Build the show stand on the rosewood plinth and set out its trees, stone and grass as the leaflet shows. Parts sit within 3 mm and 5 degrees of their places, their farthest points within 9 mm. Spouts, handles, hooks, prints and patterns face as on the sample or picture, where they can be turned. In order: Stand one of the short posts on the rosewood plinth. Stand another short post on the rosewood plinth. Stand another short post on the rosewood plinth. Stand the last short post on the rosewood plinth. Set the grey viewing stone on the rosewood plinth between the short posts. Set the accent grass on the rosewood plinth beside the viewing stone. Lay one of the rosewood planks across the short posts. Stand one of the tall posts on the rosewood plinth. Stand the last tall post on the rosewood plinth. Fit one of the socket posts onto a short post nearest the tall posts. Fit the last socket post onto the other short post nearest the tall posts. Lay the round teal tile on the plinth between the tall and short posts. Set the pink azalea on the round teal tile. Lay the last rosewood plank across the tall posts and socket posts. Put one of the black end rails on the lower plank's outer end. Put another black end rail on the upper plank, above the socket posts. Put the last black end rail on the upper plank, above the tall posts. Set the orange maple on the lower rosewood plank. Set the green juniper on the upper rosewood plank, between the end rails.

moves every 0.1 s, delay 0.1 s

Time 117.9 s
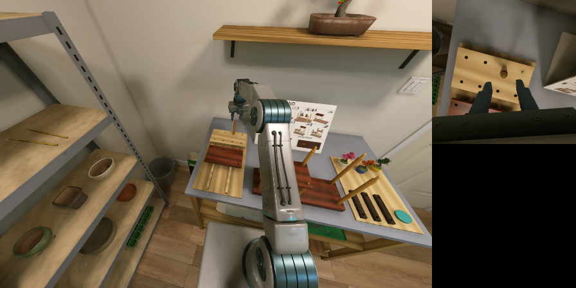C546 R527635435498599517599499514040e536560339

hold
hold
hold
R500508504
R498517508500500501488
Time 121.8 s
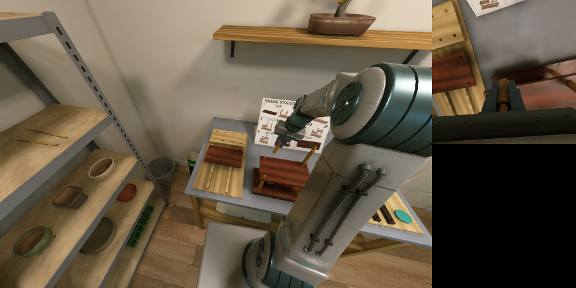C546 R573623366493599515592512462015e550522289

R533488446499513496500
R532488446499514495500
R531489446499514494500
R529491450499513494500
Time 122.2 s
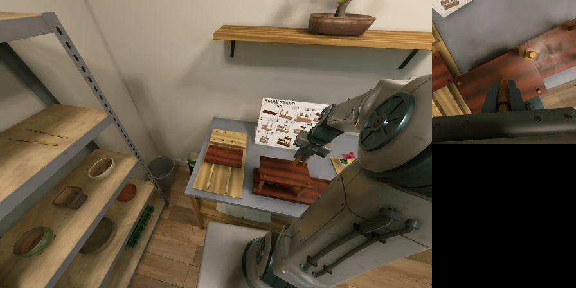C546 R586618343502599515583507445015e546517272

R526495457499512494500
R517505472499508496500
R509513486499504497500
R504511495
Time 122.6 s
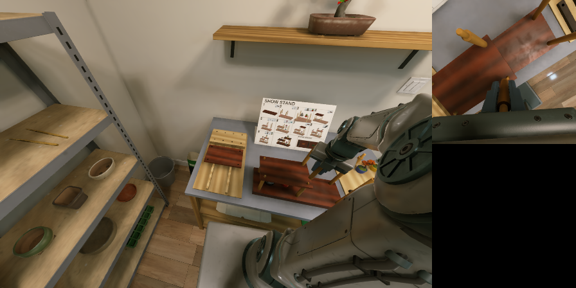C546 R595618328510598514575502434015e542516261

hold
hold
hold
R500507501
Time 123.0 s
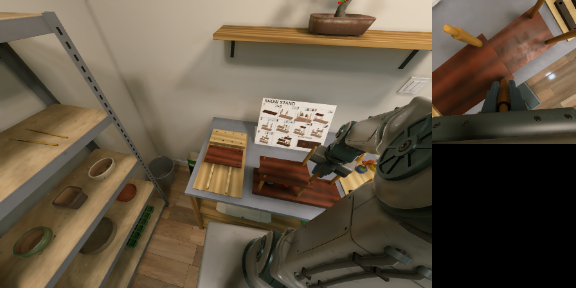C546 R596620327511598513574500433015e542516261

R500514500
R501515500
R500512500
R500511500
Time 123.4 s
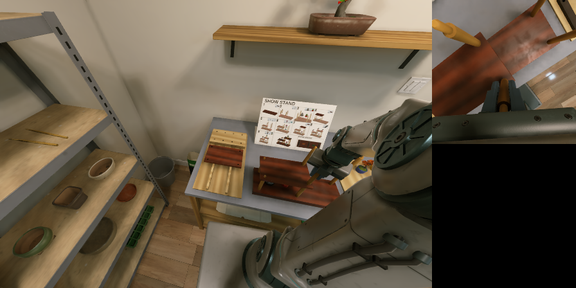C546 R596625327511598513574500433015e543516264

R500512501
R500515501
R500516501
R499514500
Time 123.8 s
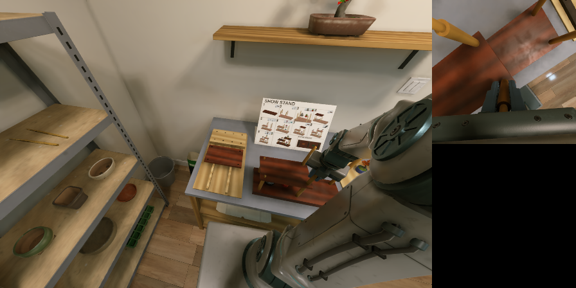C546 R596628328512598514574500433016e545517267

hold
R499511500
hold
R499510500
R499504500
R499499500499500501517
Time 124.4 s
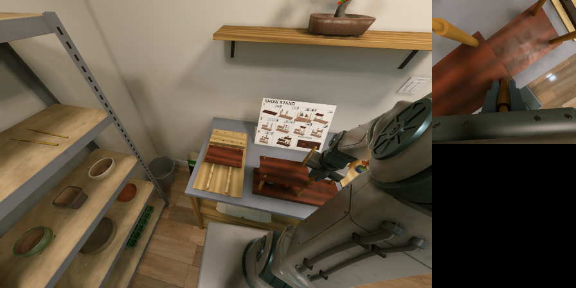C546 R596628328512598514574500433015e545517267

R499497499
hold
hold
hold
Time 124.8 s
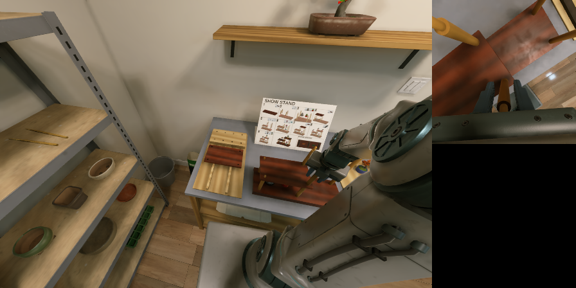C546 R596628327511598513574500433032e545517266

hold
hold
R500492500
R500483500
R500471500
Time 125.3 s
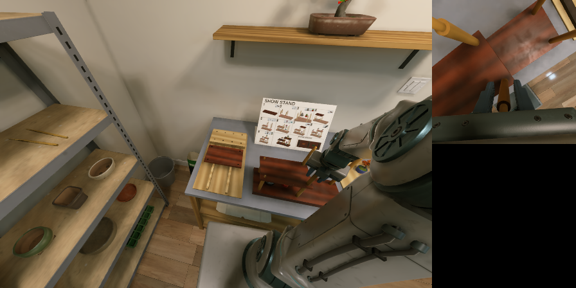C546 R596627327511598513574500433032e544516265

R500463500
R500459500
R500461500
R501469500
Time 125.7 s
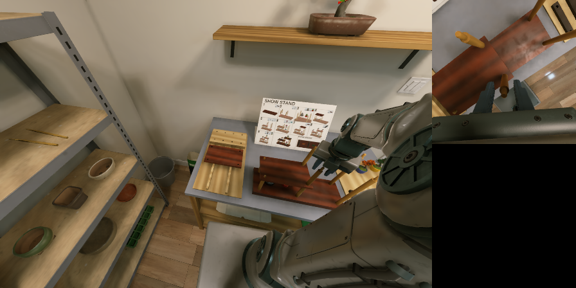C546 R596612327511598513574500433032e540516258

R501479500
R500490500
hold
hold
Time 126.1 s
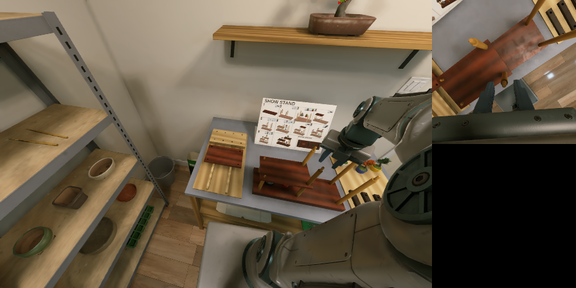C546 R596603327511598513574500433032e538516254

hold
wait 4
B499500503
B496500511
B491500523
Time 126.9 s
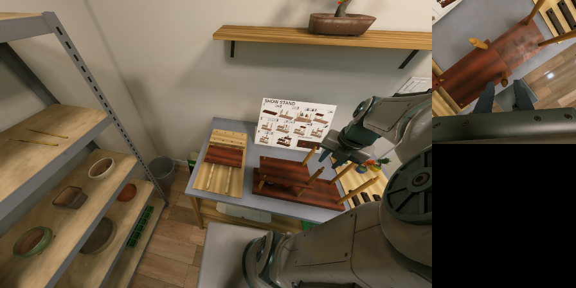C546 R596603327511598513574500433032e538516254

B486500536
B482499547
B479499557
B476499564
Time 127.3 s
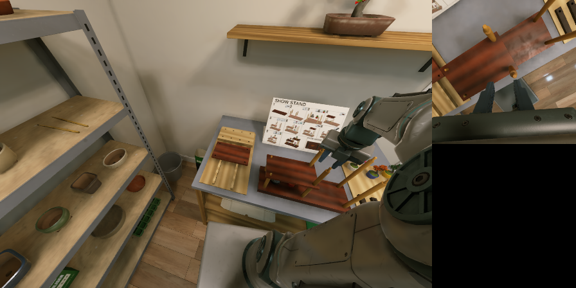C546 R596603327511598513574500433032e538516254

R499500500 B473498570
B471498576
B470498580
B469498580
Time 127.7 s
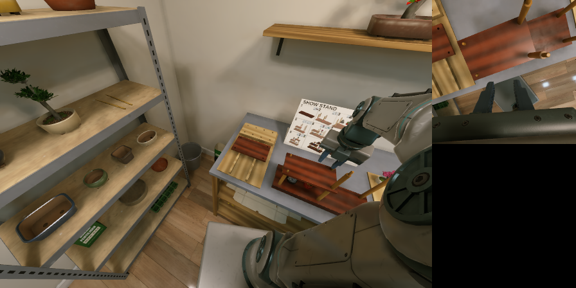C546 R595603327511598513574500433032e538516254

B469498580
B470498578
B472498574
B474498568
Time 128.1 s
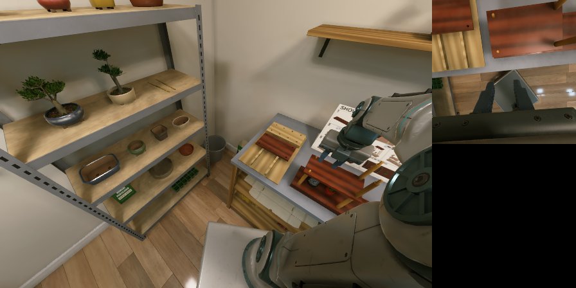C546 R595603327511598513574500433032e538516255

B477498560
R501500500 B480499550
B485499539
B489499528
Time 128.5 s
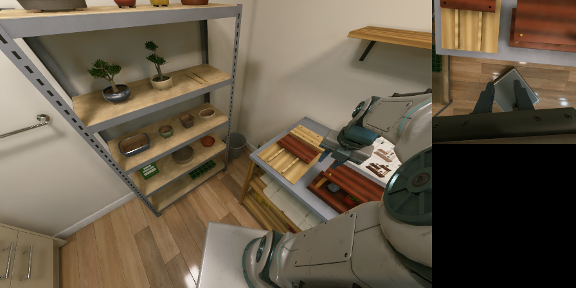C546 R596603327511598513574500433032e538516255

B493499518
R501500500 B495499505
B489499491
B476500475
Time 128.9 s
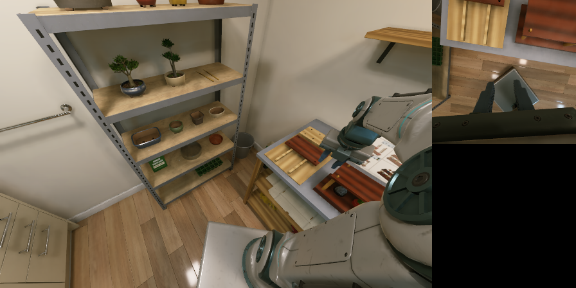C546 R596603327511598513574500433032e538516254

B460501459
R500499496 B448502447
R501500498 B442503443
B441503442
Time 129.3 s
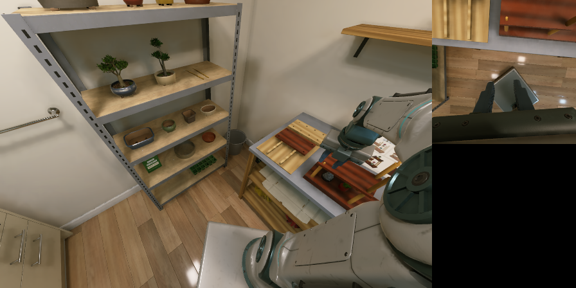C546 R596603327511599513574500433032e538516254

R500500500 B446503446
B455502456
B468501468
B483501484
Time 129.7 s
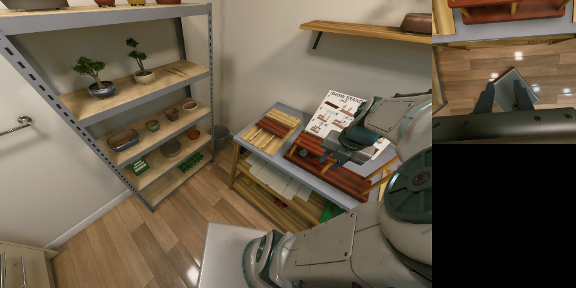C546 R596603327511598513574501433032e538516255

B497501490
R499501503 B504501486
B507500471
R501500499 B508500455
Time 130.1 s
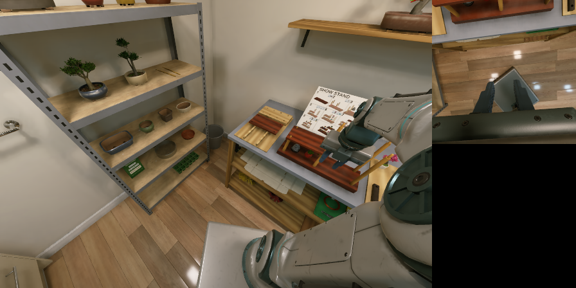C546 R596603327511598513574501433032e538516254

B509500442
B510500434
B512500427
R500500500500501500500 B512500424
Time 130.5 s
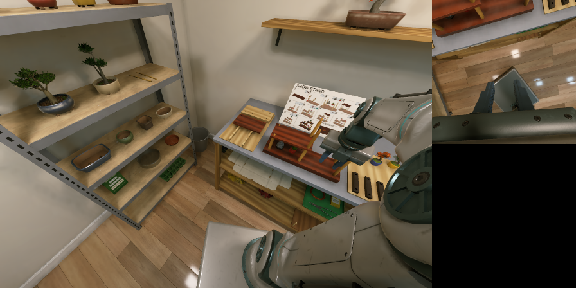C546 R596603327511598513574500433032e538516254

B512500423
B512500426
B511500432
B510500442
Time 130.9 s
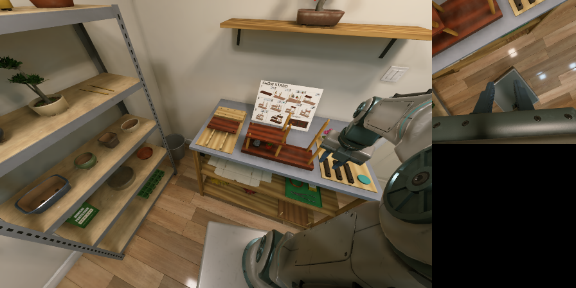C546 R596603327511598513574500432032e538516255

B508500454
B505500469
B502500484
R499499500500499500500
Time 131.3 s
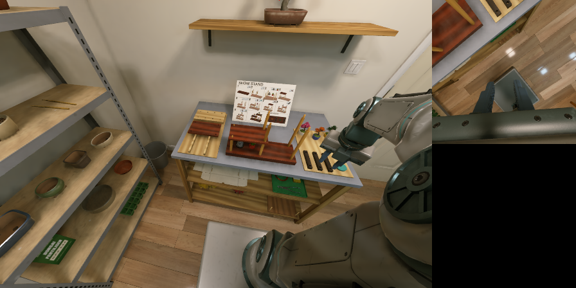C546 R596603327511599513574500432032e538516254

hold
hold
hold
hold
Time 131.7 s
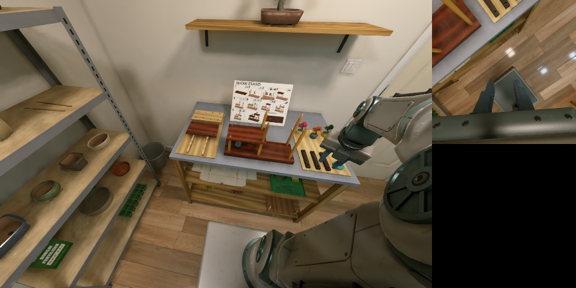C546 R596603327511598513574500433032e538516254

R501501501
R508505504498501499500
R517511509496501498500
R529520516493502497500
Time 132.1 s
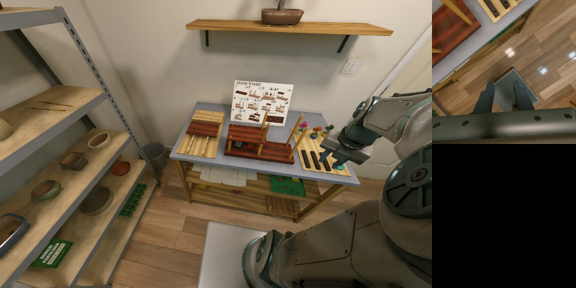C546 R597603328512599512574499433032e539516256

R538526522492502496500
R544530525492502496500
R546531525493502496540
R546531525494501498540
